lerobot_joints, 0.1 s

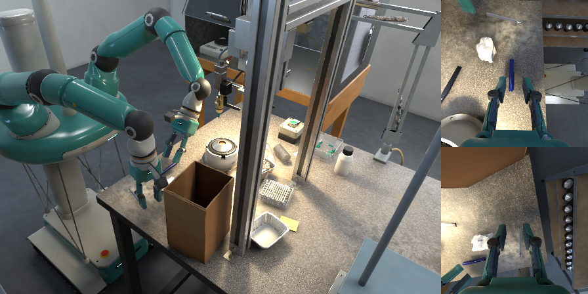R joints -9 64 41 -22 76 28, 669 -141 49, 6 -1 -100, -25 -97 0, 33. L joints -4 48 82 21 51 80, 573 43 40, 0 -59 -81, -100 1 0, 33. Torso joints 563. Camera 1186 -550 714, -46 65 -60, 79 61 4
{"right_j1.pos": -8.7, "right_j2.pos": 64.2, "right_j3.pos": 41.0, "right_j4.pos": -21.8, "right_j5.pos": 75.6, "right_j6.pos": 28.2, "right_grip.pos": 34, "left_j1.pos": -3.7, "left_j2.pos": 48.3, "left_j3.pos": 82.1, "left_j4.pos": 20.8, "left_j5.pos": 50.6, "left_j6.pos": 79.8, "left_grip.pos": 34, "t1.pos": 563.0}

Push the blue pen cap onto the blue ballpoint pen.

{"right_j1.pos": -8.1, "right_j2.pos": 58.5, "right_j3.pos": 54.1, "right_j4.pos": -21.2, "right_j5.pos": 71.1, "right_j6.pos": 29.7, "right_grip.pos": 34, "left_j1.pos": -3.6, "left_j2.pos": 48.4, "left_j3.pos": 82.0, "left_j4.pos": 20.8, "left_j5.pos": 50.7, "left_j6.pos": 79.8, "left_grip.pos": 34, "t1.pos": 562.8}
